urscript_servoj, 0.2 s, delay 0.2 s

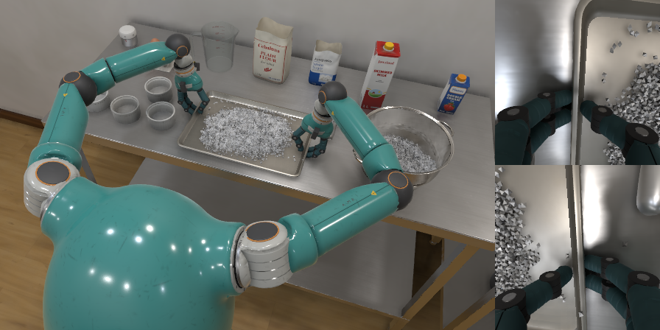R joints 87 67 -57 90 -85 88 -47, 547 -239 919, 1 17 -99, -2 -98 -17, 11, tips 0 -14 145, 12 14 147, -12 14 147. L joints 98 49 -65 72 -86 87 -48, 601 138 919, -1 -17 -98, -3 -98 17, 7, tips 0 11 146, 12 -13 147, -12 -13 147. Torso joints 431. Camera -303 -300 1866, 60 17 -78, 30 -95 2
servoj([1.5180, 1.1721, -0.9868, 1.5769, -1.4866, 1.5349, -0.8129]) # right
rq_move(233) # right
set_thumb([0.000, -0.014, 0.145]) # right
set_index([0.012, 0.014, 0.147]) # right
set_middle([-0.012, 0.014, 0.147]) # right
servoj([1.7135, 0.8566, -1.1299, 1.2484, -1.4957, 1.5269, -0.8377]) # left
rq_move(241) # left
set_thumb([0.000, 0.011, 0.146]) # left
set_index([0.012, -0.013, 0.147]) # left
set_middle([-0.012, -0.013, 0.147]) # left
set_torso([0.431])

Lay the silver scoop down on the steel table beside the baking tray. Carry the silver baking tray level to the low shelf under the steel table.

servoj([1.5194, 1.1624, -0.9893, 1.5769, -1.4894, 1.5321, -0.8059]) # right
rq_move(243) # right
set_thumb([0.000, -0.007, 0.146]) # right
set_index([0.012, 0.015, 0.147]) # right
set_middle([-0.012, 0.015, 0.147]) # right
servoj([1.7145, 0.8470, -1.1317, 1.2439, -1.4978, 1.5239, -0.8346]) # left
rq_move(255) # left
set_thumb([0.000, -0.004, 0.138]) # left
set_index([0.012, 0.001, 0.141]) # left
set_middle([-0.012, 0.001, 0.142]) # left
